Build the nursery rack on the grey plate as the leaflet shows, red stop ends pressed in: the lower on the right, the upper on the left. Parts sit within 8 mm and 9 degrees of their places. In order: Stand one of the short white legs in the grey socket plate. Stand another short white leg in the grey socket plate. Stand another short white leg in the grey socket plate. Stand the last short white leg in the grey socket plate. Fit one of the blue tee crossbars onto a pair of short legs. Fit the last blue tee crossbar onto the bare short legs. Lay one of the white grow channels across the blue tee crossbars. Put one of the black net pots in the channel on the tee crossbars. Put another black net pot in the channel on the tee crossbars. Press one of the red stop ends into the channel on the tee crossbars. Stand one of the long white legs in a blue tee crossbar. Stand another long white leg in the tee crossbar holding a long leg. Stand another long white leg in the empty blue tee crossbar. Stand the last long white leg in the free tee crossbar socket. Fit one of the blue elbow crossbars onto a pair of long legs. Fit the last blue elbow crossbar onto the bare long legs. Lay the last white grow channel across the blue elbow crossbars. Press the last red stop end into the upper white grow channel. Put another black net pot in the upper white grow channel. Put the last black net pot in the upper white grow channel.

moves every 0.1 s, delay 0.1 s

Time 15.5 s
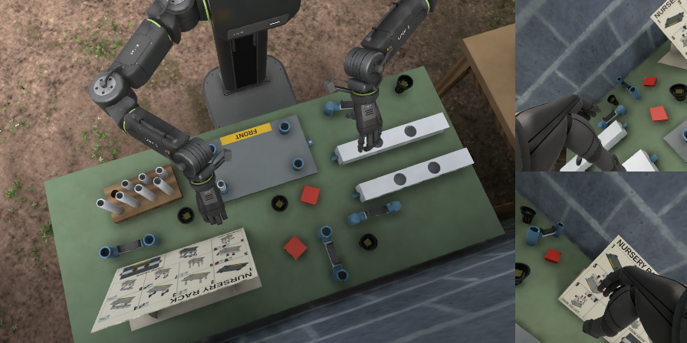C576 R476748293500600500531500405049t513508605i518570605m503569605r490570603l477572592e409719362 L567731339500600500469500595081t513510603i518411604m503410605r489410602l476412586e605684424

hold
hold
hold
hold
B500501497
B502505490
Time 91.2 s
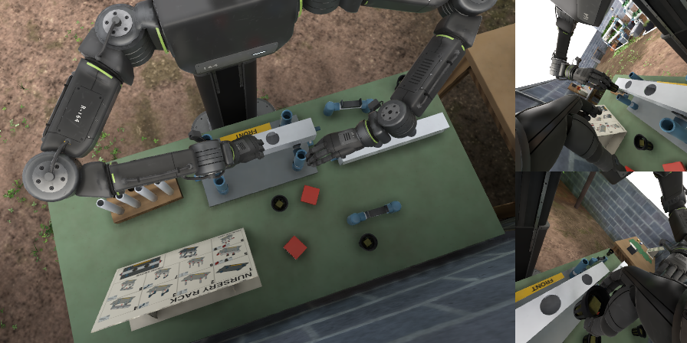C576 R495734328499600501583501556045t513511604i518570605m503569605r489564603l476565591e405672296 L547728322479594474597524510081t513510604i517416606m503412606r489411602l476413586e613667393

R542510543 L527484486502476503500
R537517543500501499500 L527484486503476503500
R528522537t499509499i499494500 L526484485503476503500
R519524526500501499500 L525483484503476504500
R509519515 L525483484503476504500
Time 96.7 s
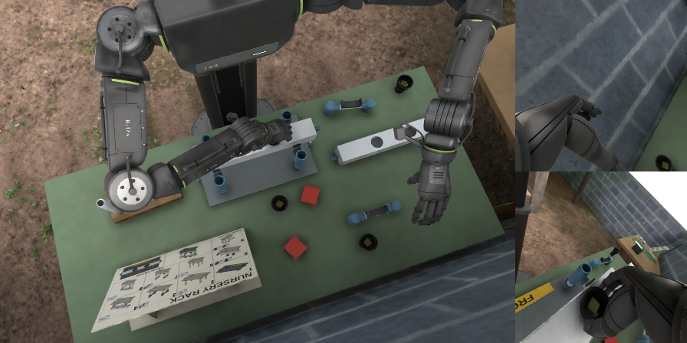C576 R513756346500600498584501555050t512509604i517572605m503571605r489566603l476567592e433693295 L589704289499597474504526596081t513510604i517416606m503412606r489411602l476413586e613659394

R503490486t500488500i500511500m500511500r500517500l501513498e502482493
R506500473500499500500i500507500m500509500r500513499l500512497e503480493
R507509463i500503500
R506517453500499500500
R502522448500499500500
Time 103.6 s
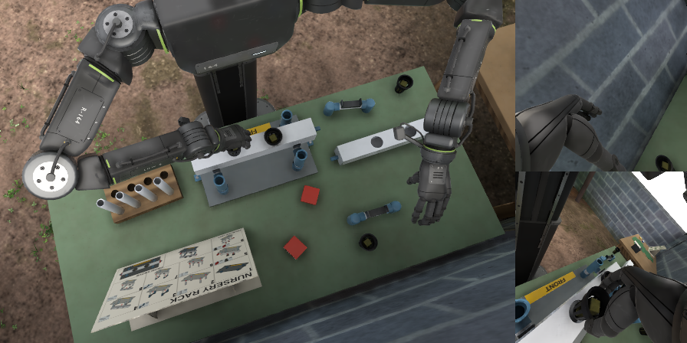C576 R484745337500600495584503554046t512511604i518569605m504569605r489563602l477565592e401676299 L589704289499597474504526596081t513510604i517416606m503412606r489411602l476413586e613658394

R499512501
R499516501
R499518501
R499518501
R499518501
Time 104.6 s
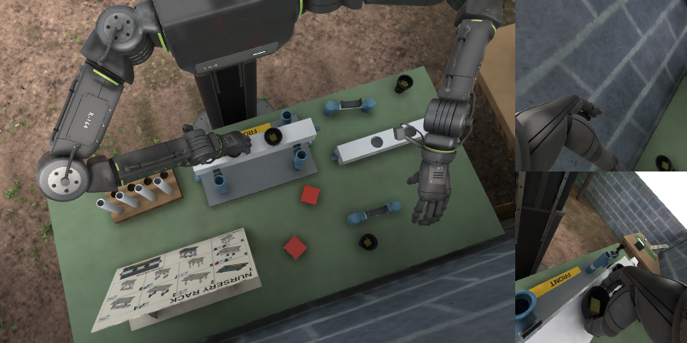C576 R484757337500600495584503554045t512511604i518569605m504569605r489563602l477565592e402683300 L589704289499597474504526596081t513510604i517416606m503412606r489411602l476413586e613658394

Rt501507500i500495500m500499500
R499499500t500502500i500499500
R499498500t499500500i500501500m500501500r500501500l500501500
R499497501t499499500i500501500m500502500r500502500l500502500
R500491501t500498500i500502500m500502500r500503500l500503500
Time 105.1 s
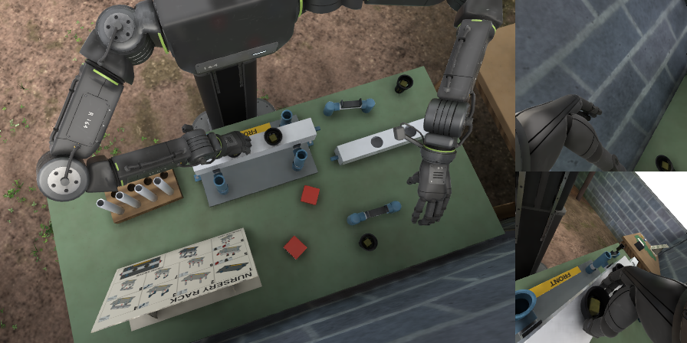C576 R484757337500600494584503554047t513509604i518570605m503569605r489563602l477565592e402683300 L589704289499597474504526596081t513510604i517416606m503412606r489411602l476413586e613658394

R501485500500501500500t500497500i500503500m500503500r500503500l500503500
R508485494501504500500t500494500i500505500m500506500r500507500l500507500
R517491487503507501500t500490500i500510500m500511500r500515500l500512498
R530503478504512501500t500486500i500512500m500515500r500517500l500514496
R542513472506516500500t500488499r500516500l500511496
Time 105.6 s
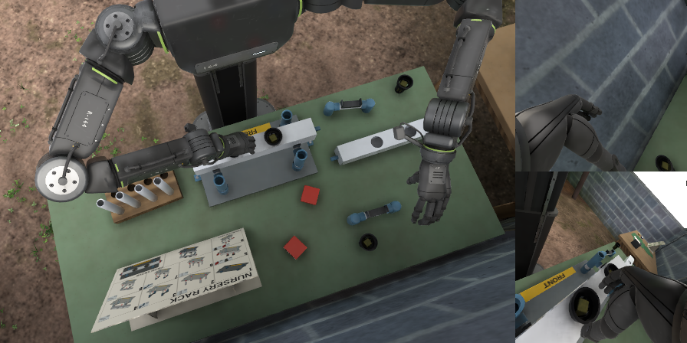C576 R488753334499600496587503550064t513501604i518578605m503578605r489575602l477576591e403681299 L589704289499597474504526596081t513510604i517416606m503412606r489411602l476413586e613658394

R551522472506519500500i500507500r500509500l500508496e539522492
R556527475507521500500e544528495
R559531480507522500500e547535500
R560533484507522499500r500501500e547538505
R559535485507523499500
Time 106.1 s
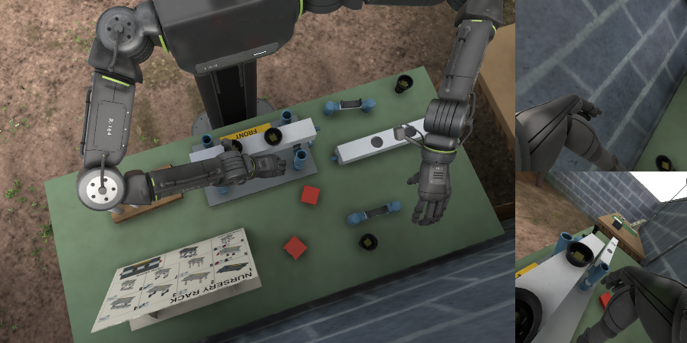C576 R510763323498600507597500524081t513492603i518588605m503587605r489588602l477584588e419690296 L589704289499597474504526597081t513510604i517416606m503412606r489411602l476413586e613658394

R558537484507523499500
R556539482507523499500
R554541480507523499500
R549542478506522500500
R542541477506521500500
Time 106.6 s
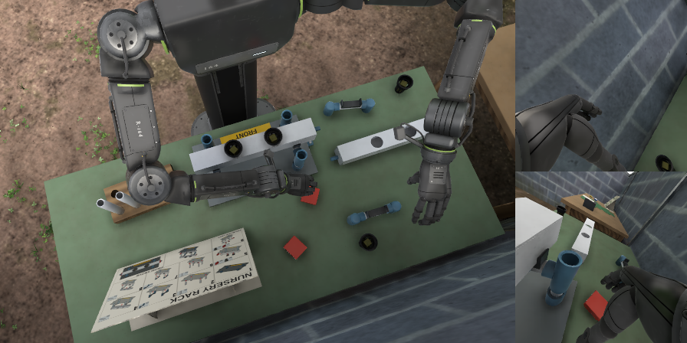C576 R534779316502598518600499492081t513492603i518588605m503587605r489588602l477585588e439705302 L589704289499597474504526596081t513510604i517416606m503412606r489411602l476413586e613659394

R530537482504517500500
R518530488503512499500
R508520494501507499500
hold
hold
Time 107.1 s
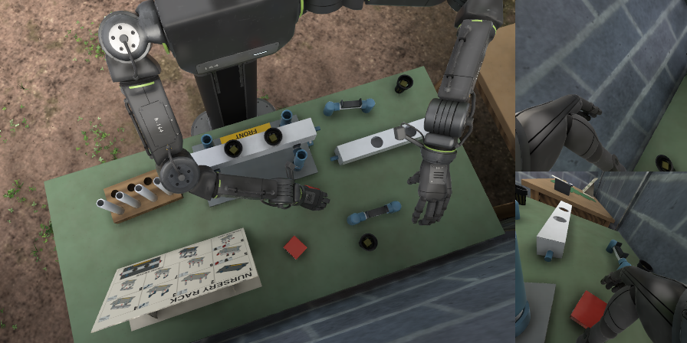C576 R545792310506597524596501473081t513492603i518588605m503587605r489588602l477585587e453713310 L589704289499597474504526596081t513510604i517416606m503412606r489411602l476413586e613659394

hold
hold
R500504503 Lt500498501i501499500m500502500r500502500l500502501
R501508504 Lt500492501i501505500m500507500r500508500l500506503
R500514504 Lt500488501i500508500m500511500r500511500l501508504
R499516502 Li500509499m500511499r500511500
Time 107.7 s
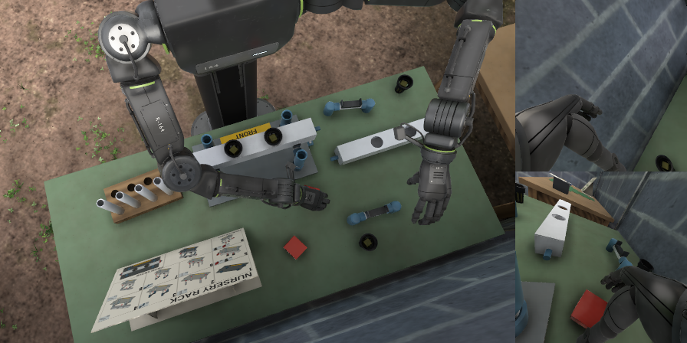C576 R545793310506597523596500472081t513492603i518588605m503587605r489588602l477585587e455715312 L589704289499597474504526596080t513508604i518417606m503414606r490414603l476415588e613659394

R499513501 Lt500493500i500508499m500511499r500511500l500508503
Lt500496499i500509500m500512500r500511500l500511502
Lt500497498i500512500m500512500r500511500l500510501
Lt500492499i500512500m500512500r500511500l500512500
Lt500489500i500507500m500507500r500510500l500510500
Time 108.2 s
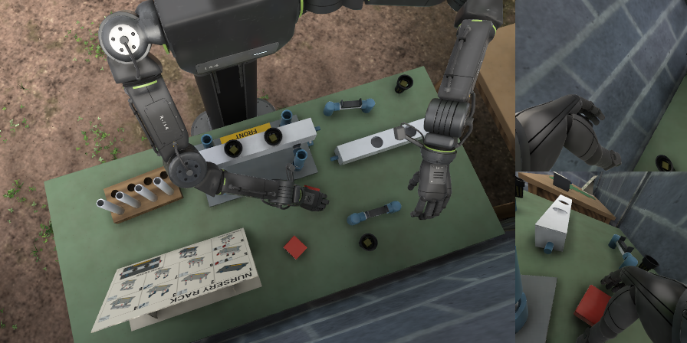C576 R545798310506597523596500472081t513492603i518588605m503587605r489588602l477585587e457716314 L589704289499597474504526596051t513495605i518432606m504433605r490432603l477430592e613659394

Lt500488500i500506500m500505500r500506500l500504500
Lt500495500i500501500m499500500r500504500l500503500
Lt500496499i500506499m500503500
R499498502 Lt500499500i500501500m500502500
Lt500496500
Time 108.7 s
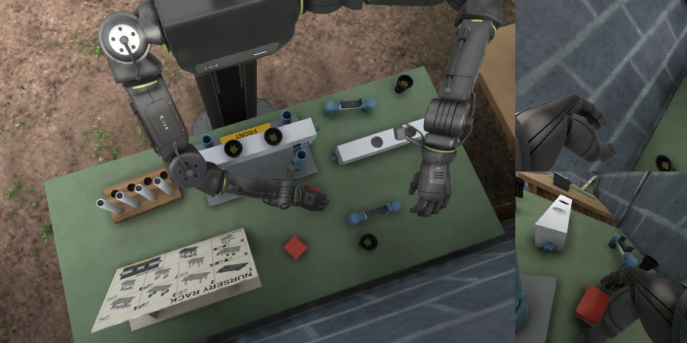C576 R545798310506597523596500472081t513492603i518588605m503587605r489588602l477586587e457716314 L589704289499597474504526596030t513484604i518442605m503440605r490442603l477439592e613659394

Lt500498500i500501500
Lt501489498i500505498m500503499
Lt500499500i500501500m500501500
Lt500493499i500502500m500502500
Lt499503501i500496501m500499501
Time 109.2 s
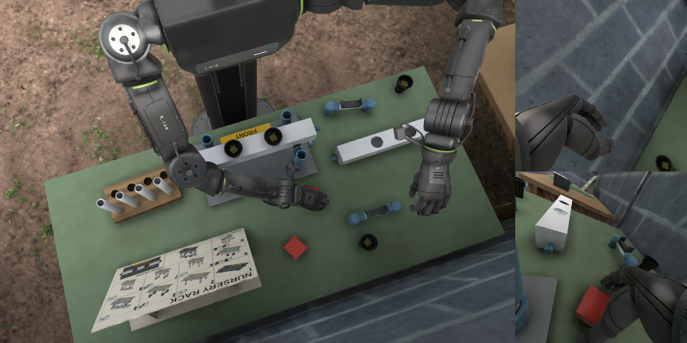C576 R545798311506597523596500472081t513492603i518588605m503587605r489588602l477586587e457716314 L589704289499597474504526596019t513476603i518446604m503444605r490442603l477440592e613659394

Rt500509501i499492501m500494500r500495500l500495502
R498500501t500515501i499487501m500488500r500489500l500490504
Rt500515501i500487500m500488500r500488500l500489504 Li500499500m500499500
Rt500513500i500490499m500488500r500489500l500489502
R499500501t500506500i500490500m500488500r500488500l499496500
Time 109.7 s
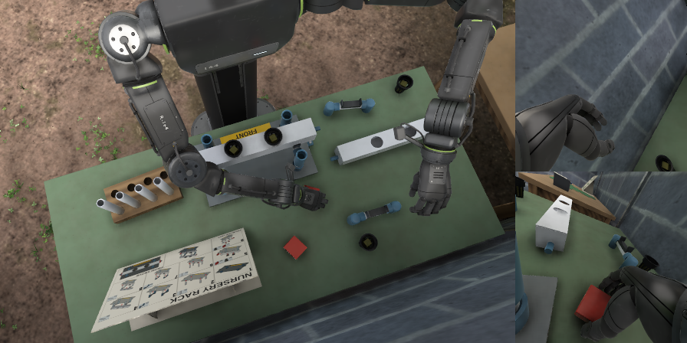C576 R545798311506597523596500472057t513506605i518574605m503576605r489577602l478573592e457716314 L589704289499597474504526596024t512479604i518442605m503443605r490442603l477440592e613659394

Rt500506500i500495500m500495500r500494500l499500499e503497499
R499494500500501500500t500502500i500499500m500501500r500495500l499502498
R498485499501502500500t500512499i500498500m500501500r500496500l499500498
R496474492505505500500t500520497i500493499m500497499r500498500
R492466480509509501500t501525496i500489499m500494499r500498500
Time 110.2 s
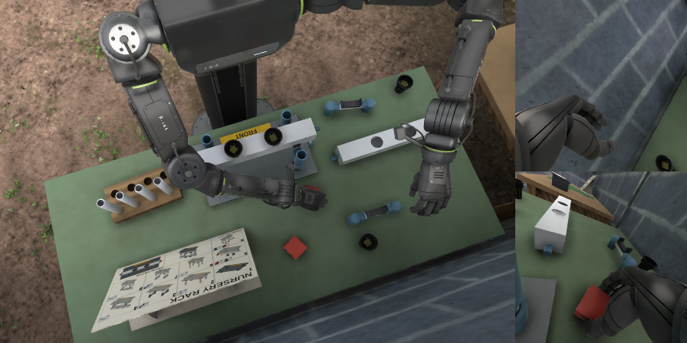C576 R545796310506597524596501471049t514509605i518570605m503571605r489570602l477567592e457715313 L589704289499597474504526596024t512479604i518442605m503442605r490442603l477440592e613659394

R487460469513512502500t500522496i500488499r501497499
R480457463516515502500t500522496i500487499m500493499l500499500
R473455463517516502500
R467453465517517502500e463476478
R464452468516517502500m500494499e461475480
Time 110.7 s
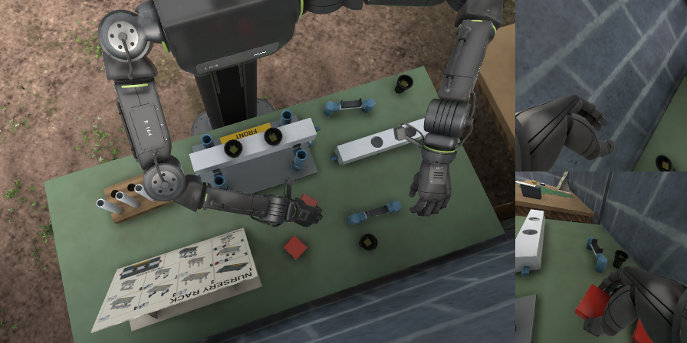C576 R538779298510591541588510454047t513511605i518570605m503570605r490570602l477567592e447708305 L589704289499597474504526596024t512479604i518442605m503442605r490442603l477440592e613659394

R464452471515517502500e461475483
R468459476513515502500e467480489
R474470481511512501500e475486493
R482482487508508501500
R490492493 L499500501
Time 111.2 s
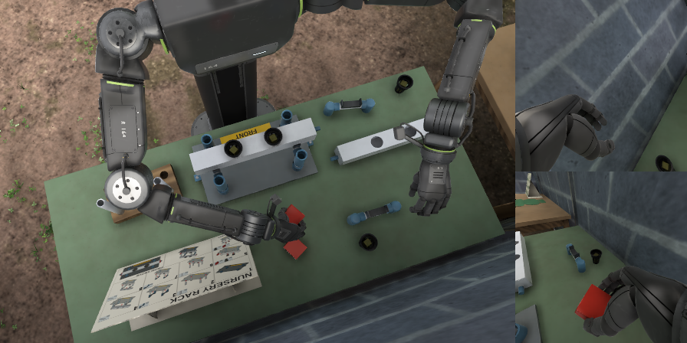C576 R526762287519582554576523439047t513511605i518570605m503570605r490570602l477566592e432699298 L589704289499597474504526596024t512479604i518442605m503442605r490442603l477440592e613658394

R495496498502502500500
R498499500
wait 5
R499500500
hold
hold
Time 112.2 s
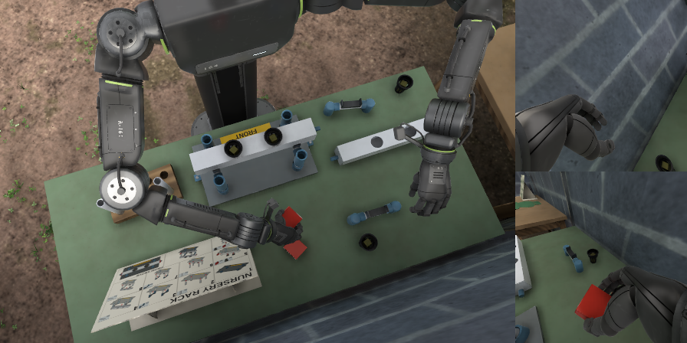C576 R524761286520580556574525438047t513511605i518570605m503570605r490570602l477566592e429698298 L589704289499597474504526596024t512479604i518442605m503442605r490442603l477440592e613659394

R498499501
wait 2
B498503497
B491512487
B483524474
B475536462
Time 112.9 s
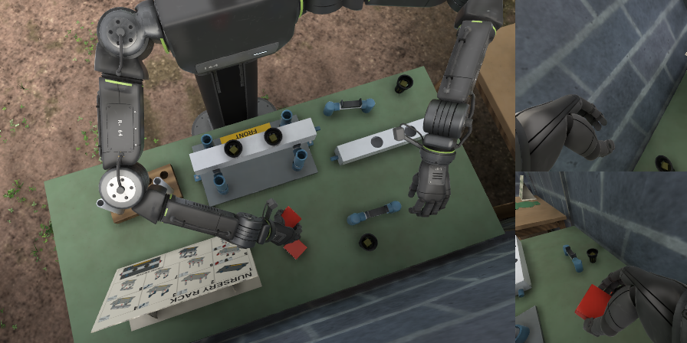C576 R523762286521580556573525437047t513511605i518570605m503570605r490570602l477566592e429698301 L588704288499597474506526597024t512479604i518442605m503442605r490442603l477440592e614659394

B470544454
B467549449
B468548450
B471542455
R499501498500500500500 B477533464
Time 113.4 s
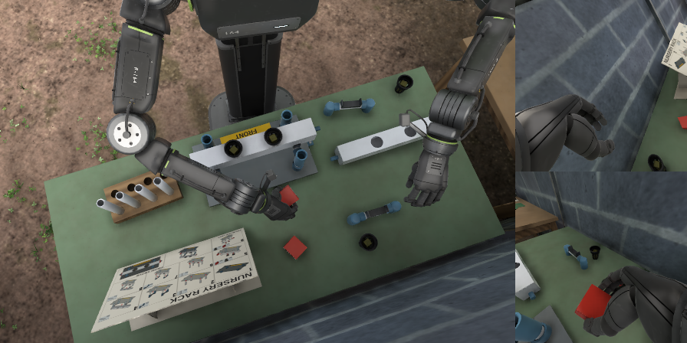C576 R523761303530581551562524425047t513511605i518570605m503570605r490570602l477566592e431698331 L587703295494596474521526594024t512479604i518442605m503442605r490442603l477440592e629659393

B485522476
R496500499 B494509490
hold
hold
R498492501502503500500 L497494505500499503500 B500501499
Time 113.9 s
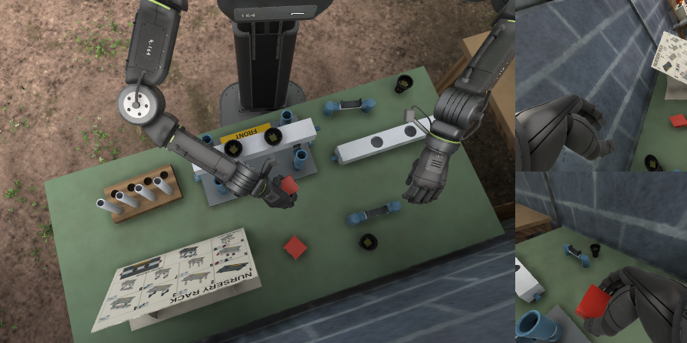C576 R523761309534581549556524421047t513511605i518570605m503570605r490570602l477566592e434698345 L586704295492597475529526592024t512479604i518442605m503442605r490442603l477440592e636658390

R501482504504506501500 L500490514501499507500
R500469507507510503500 L500491525501498513500
R496460509510513503500 L497496534502497517500
R489456514512516503500t499522496m501494500r500497500 L491505539502497520500
R484455519513518502500 L488512542503496521500
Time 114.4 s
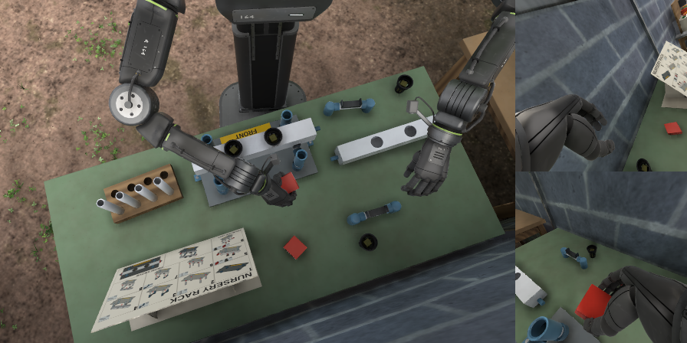C576 R523753310537578551547531418047t513511605i518570605m503570605r490570602l477566592e431694344 L585702301481595476523528593024t512479604i518442605m503442605r490442603l477440592e638660397

R478458527514519502500e469476506 L488519542503496522500
R473462532514520502500 L489524542503496523500
R466470535514520501500 L490528541503496523500
R459476535514519501500 L489531540503497523500
R452484532514519500500 L488534538503497523500
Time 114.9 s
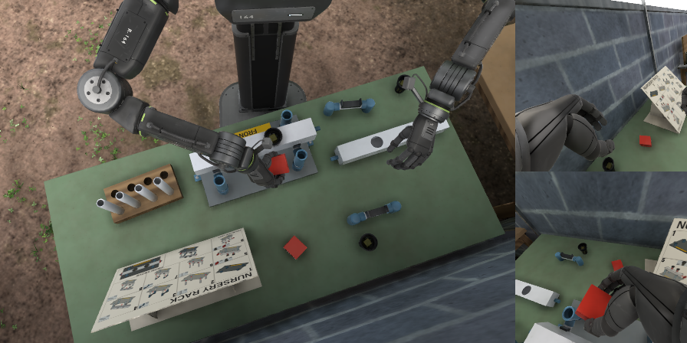C576 R514736320549569552522548415047t512511605i518570605m504571606r489571602l477566592e417685348 L580710318454586478509529595024t512479604i518442605m503442605r490442603l477440592e640666414

R446489529514519499500 L488536537503496523500
R443494525514519499500 L488538537503496523500
R441498523514519498500t501522496m500494499 L487539537503497523500
R440500523514519498500 L487540536503497523500
R439502522514519497500 L488542535503496523500
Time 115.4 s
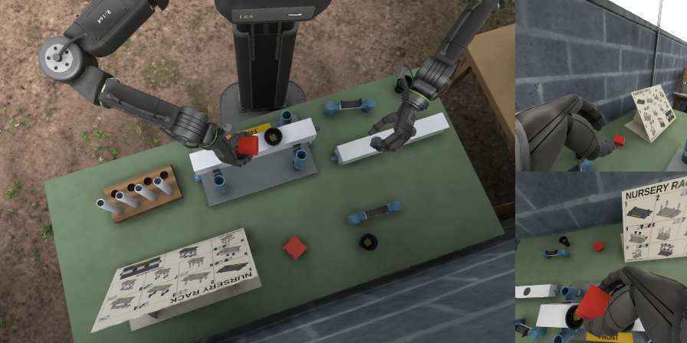C576 R493731332565559549500564423047t512511605i518570605m504571606r489571602l477566592e398680364 L575724334429567478494526596024t512479604i518442605m503442605r490442603l477440592e639671424

R437503521514519497500 L489544534504496522500
R437504519514519496500 L489546533504495522500
R437507516514519495500t502522496 L488548532503496522500e495518439
R439512512514518495500 L487549531503496523500e489535443
R442518505514517495500 L486550530503496523500e483550454
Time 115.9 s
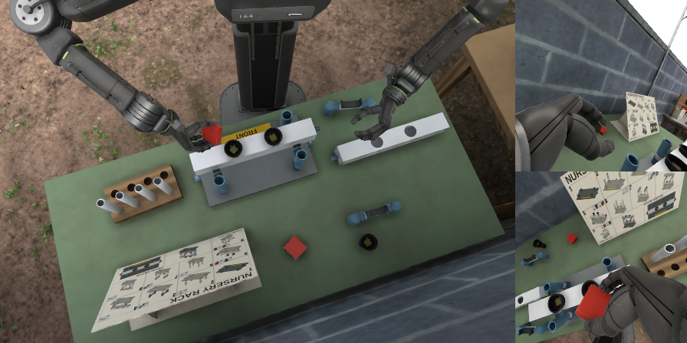C576 R468732340580546539484578439047t512511605i518570605m504571606r489571602l477566592e385673388 L570742348412541476482517597024t512479604i518442605m503442605r490442603l477440592e640672408

R446524498513516495500 L483550529503496523500e478560468
R451533489514516494500 L479548525503496522500e475564481
R457539481514517494500 L474543520503496520500e472563492
R464545473514517493500 L468533512503496518500e473555499
R471548469514516493500 L464522504502497515500e476545504
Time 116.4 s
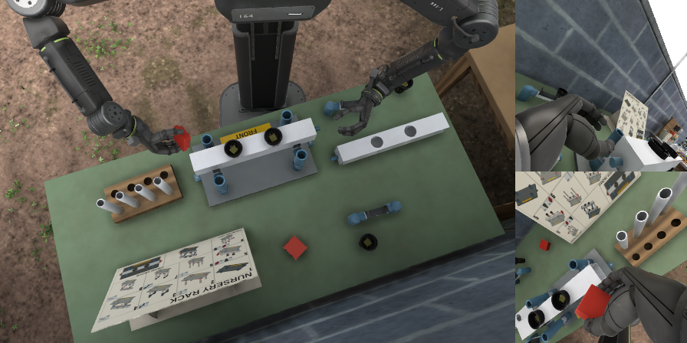C576 R446743337591532526479590461047t513511605i518570605m504571605r489571602l477566592e383671395 L562761358405512472473506596024t512479604i518442605m503442605r490442603l477440592e631695395

R478548468514515493500 L465512498e482532505
R485546470514514493500 L471505495501499504500e487520503
R496539478512512494500 L482502496
R507530486509509495500
R516519495506506497500
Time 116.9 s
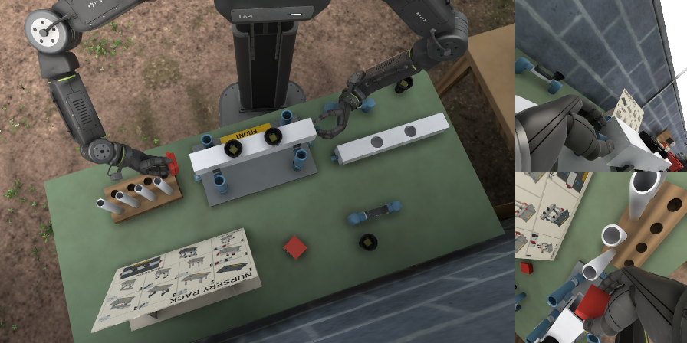C576 R437762324598517511484598485047t513511605i518570605m504570605r489571602l477566592e389684382 L549767357405500470470500595024t512479604i518442605m503442605r490442603l477440592e623708396

R520509502504504498500
R516503504
L500499501
hold
hold
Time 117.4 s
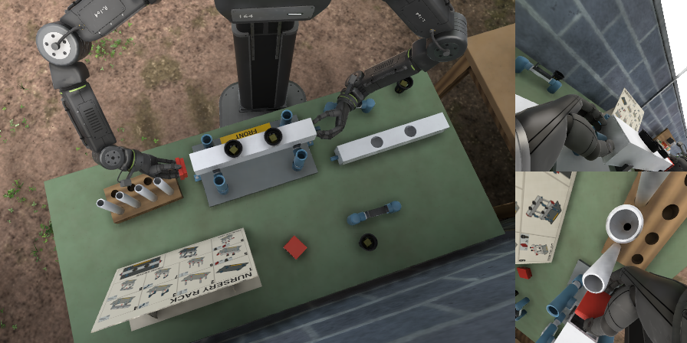C576 R443767323599513506487599492047t513511605i518570605m504570605r489571602l477566592e392688379 L549767357405500470470500595024t512479604i518442605m503442605r490442603l477440592e623709396

R501499501
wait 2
L501500501
R501499501 L502500501
R502499501
Re500497497
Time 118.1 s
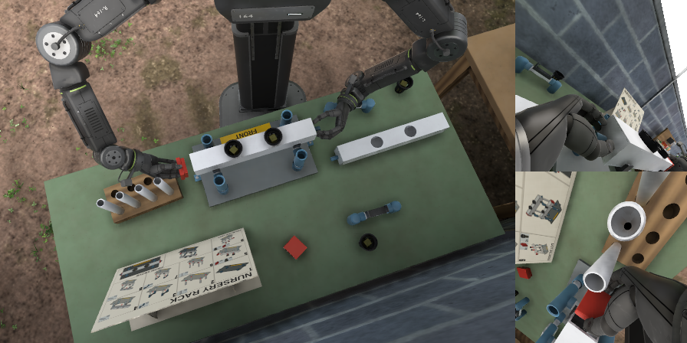C576 R443767323599513506487599492047t513511605i518570605m504570605r489571602l477566592e392688379 L549767357405500470470500595024t512479604i518442605m503442605r490442603l477440592e623708396

R501499501
hold
L501499501
hold
R502499502t503535490i499481497m500490498r500495500
R505499503501500500500t505547480i499473494m500486497r500493500 L501499501
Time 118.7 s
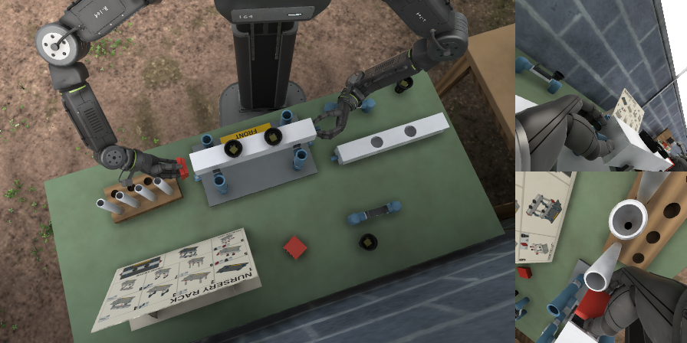C576 R444767323599513506487599492047t513511605i518570605m504570605r489571602l477566592e391687379 L549767357405500470470500595024t512479604i518442605m503442605r490442603l477440592e623708396

R508500504502500500500t505548479
R509500504503500500500t505548478i500471493m500484496r501493499l500499500 L501499502
R510500504i500470493r501492499
R510500504t503547478 L500499501
R509499504 L499499500
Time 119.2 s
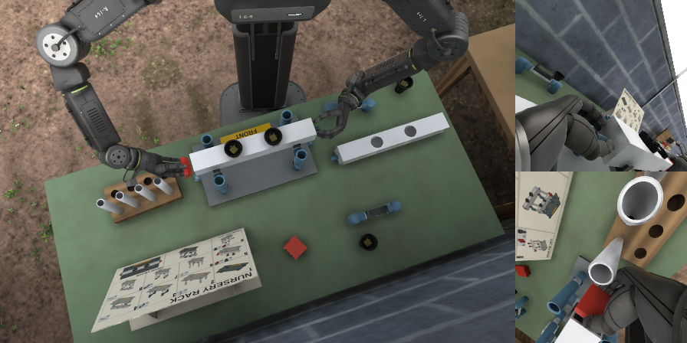C576 R447767324599513506487599495045t516512605i518570605m503570605r489570602l477566592e392687378 L549767357405500470470500595024t512479604i518442605m503442605r490442603l477440592e623708396

R507497504 L498499500
R505497503501500498500
R505499503501500495500
R506501503502500492500 L499500501
R507503503503500490500 L499500500
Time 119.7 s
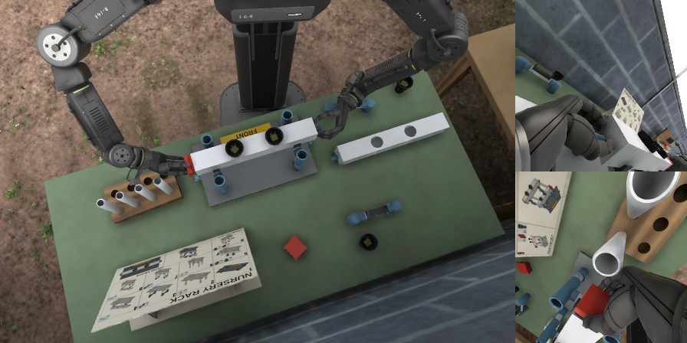C576 R449766325599510506490599496045t516513605i518571605m503570605r489570602l477566592e392688378 L549766357405500470470500595024t512479604i518442605m503442605r490442603l477440592e623708396

R508503503503500491500 L498500500
R509502503502500494500t501547478i499470492 L497499500
R510501504 L495499499
R510500504 L494499499
R510500505501500499500e501505503 L493499498
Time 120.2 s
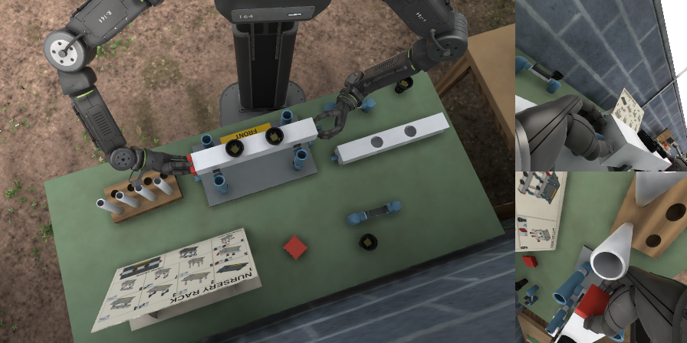C576 R452767326600501506500600498045t514512605i517570605m503570605r489570602l477566592e394691378 L548766357405500470470500595024t512479604i518443605m503443605r490442603l477440592e623709396

R512500505 L491499498
R513500506t505548477i500471493r500493499 L490499498
R515500506 L489499498499500501500
R516500506 L488499497
L487499497t501499501
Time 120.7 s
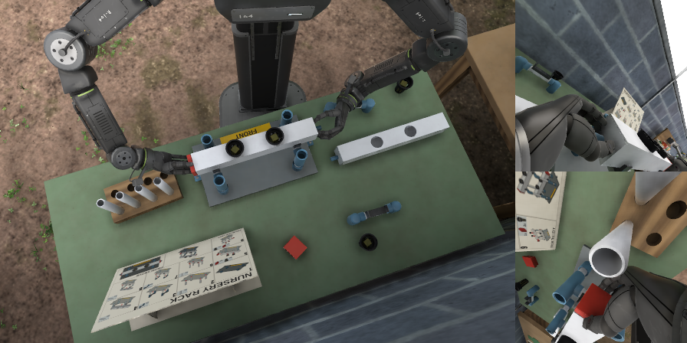C576 R452767326600501505500600498045t516512604i518569605m504569605r490569602l477566592e394692379 L548767357405500470470500595024t513480604i518443605m503443605r490442603l477440592e623709396

R515500505 Lt500496500i500501500m500501500
Lt501490498i500504499m500502499
R515500505 L487499497t501485496i500507498m500504499
hold
Lt500487497i499507499
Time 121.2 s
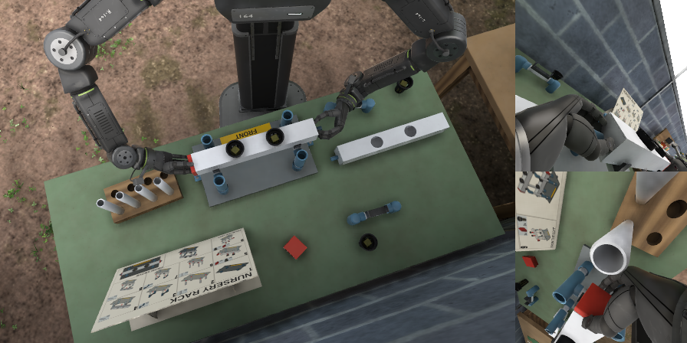C576 R453767326600501505499600498045t517511604i518569605m504569604r490569601l477566592e393692379 L548767357405499470470500595016t514474603i518445604m503446604r490442603l477440592e623709396

Lt500494499m500499501
Lt499503502i500498502m500495502r500498500
R510499504 L492499500t499507503i500495503
R506499503 L496499501t499509503i500494503m500494503
R502499501 L500499502t499510503i500493503m500494503
R499499500 L505499504t499510503
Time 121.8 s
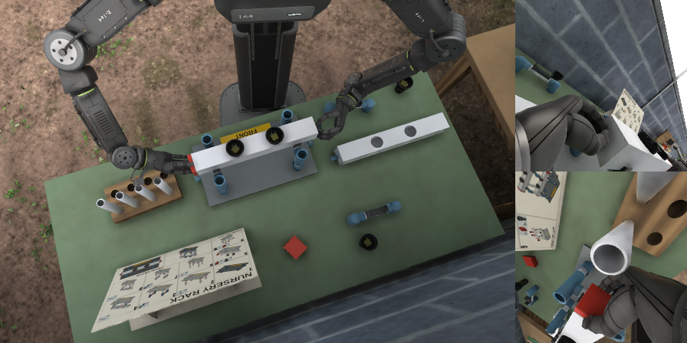C576 R453767326600501506500600498045t516511604i518569605m504569604r489569602l477566592e393692379 L548767357405499469469500595003t514465601i517451602m504449603r490442602l477440592e623709396

R497500500 L509499505t499508502
R496500500 L514499506m500498501
R495499499 L517500507t500505501i500497501m500498500
R495499499 L517500506t500504501e507494510
L512500505
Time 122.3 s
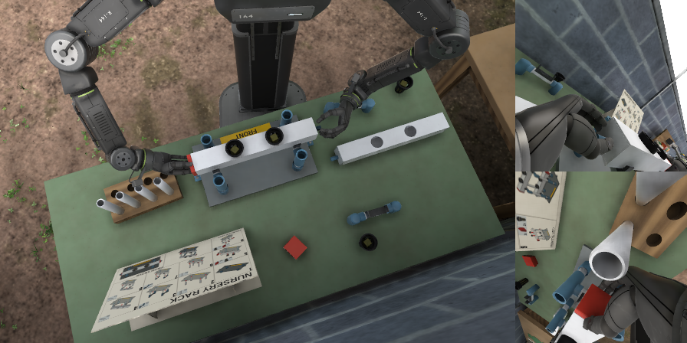C576 R452767326600500506500600499045t514511604i518569605m503569605r489569602l477566592e394693379 L552766358405499470470500595020t513476604i517444605m504443605r490442602l477440592e624707397

hold
hold
hold
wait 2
R499500501500500500500t504539486i499478496m500489498r501495500 L507496500500500498500
R498500501t501514498i500493500m500496500r500498500 L514492497500501495500
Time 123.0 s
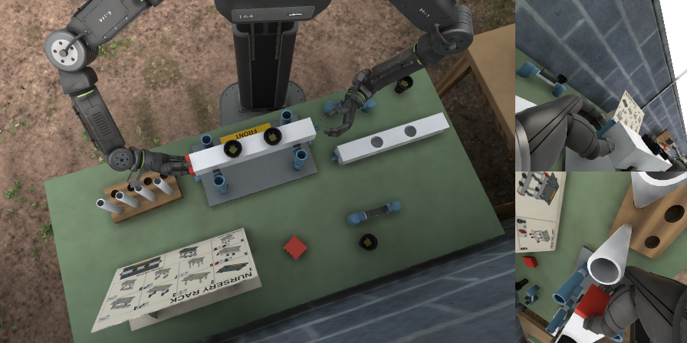C576 R451767326600500506500600499045t514511604i518569605m503569605r489569602l477566592e394693378 L555766359405499470470500595024t513479605i517442606m504442605r490442602l477440592e626706399

Rt500499500i500501500m500501500r500501500l500501500 L519481486499502490500
R497499500t500499500i500501500m500501500r500501500l500502500 L519470475498502486500
R491499498500499500500t500499500i500502500m500502500r500502500l500503500 L517460464497503481500
R484498496499498502500t500499500i500502500m500502500r500503500l500503500 L514455458497504478500
R479496497497495507500t500495499i500505500m500506500r500506500l500506500 L514454456497504477500
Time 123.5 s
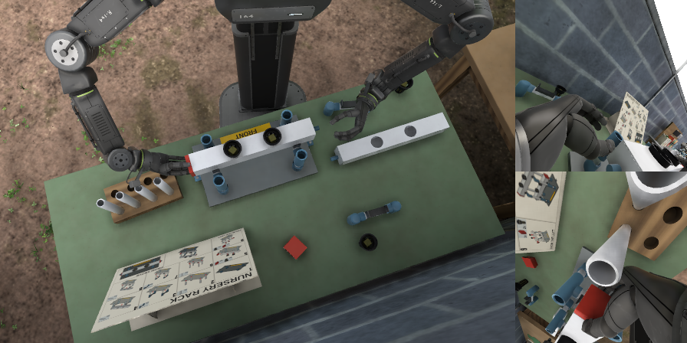C576 R450767325600500506500600499051t514508604i518572605m503571605r489571602l477567592e394693378 L561759352405513472472506596024t513479605i517442606m504442605r490442602l477440592e632695401

R479494498495492511500t499489499i500510500m500510500r500510500l500510499 L515456456497504476500
R478492501493489515500t499490500i500510500m500511500r500510500l500510498 L519462457496504476500
R479489502492487516500i500506500m500506500r500506500 L523468458496504476500
R478488504492486517500t499499501i500500499m500501500r501500500l500503499 L526475460496504476500
R478487505491486517500i500497500m500497500 L528479461497504476500
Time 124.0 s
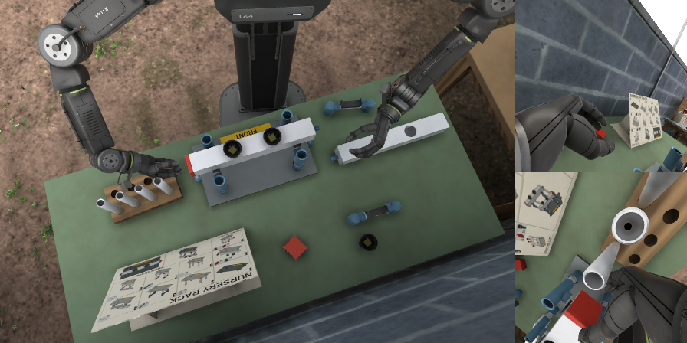C576 R441765325597516517485598491072t513498604i518583605m503583605r489582602l477579590e392688379 L568743333413544476483518597024t513479605i517442606m504442605r490442602l477440592e638678405

R477487506491486517500r500498500 L526478463497504476500
R477487506490486516500 L523475465497504476500
R477486505490485515500 L518471467497504476500
R477486503489485515500 L515468469496503475500e501486491
R476485501489485515500 L512466470496503475500
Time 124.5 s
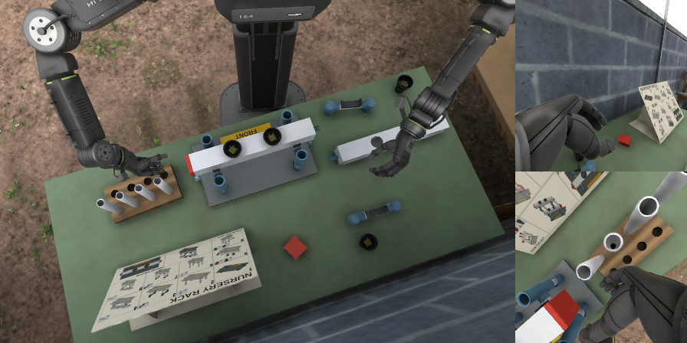C576 R431761327585542532466590473069t513499605i518580605m503580605r489581602l477581590e388680382 L578734318432570479497526596024t513479605i517442606m504442605r490442602l477440592e639673405

R476486500489485515500 L510465471497504475500
R476485498488485514500 L508466473497504476500
R476485497488485514500 L507468473497504476500
R476484496487485513500 L508474473497504477500
R475485495487485513500 L507483473497504478500
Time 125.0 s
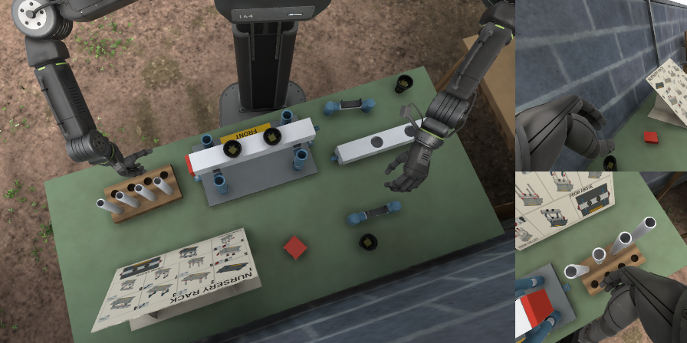C576 R420756327566564540456575451069t513499605i518580605m503580605r489580602l477581590e385674387 L583721305459589478512529595025t513479605i517442606m504442605r490442602l477440592e639667400

R476485492487486513500 L506497477497504479500
R476485490487486513500 L504510483497503481500e494497477
R476485488486486513500 L502517491497502484500e494500482
R475485487485486513500 L500517496498502487500e496502488
R476487484485486513500
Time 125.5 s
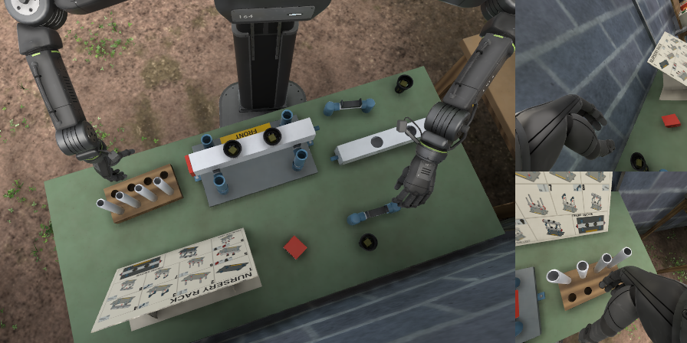C576 R409750323543582537457555429069t513499605i518580605m503580605r489580602l477581590e384671391 L586721296485596476526527593025t513479605i517442606m504442605r490442602l477440592e636666391

R477488481485487513500 L500505501
R479491477485487513500
R481494473484488512500
R484497469484488512500
R486500467483488512500
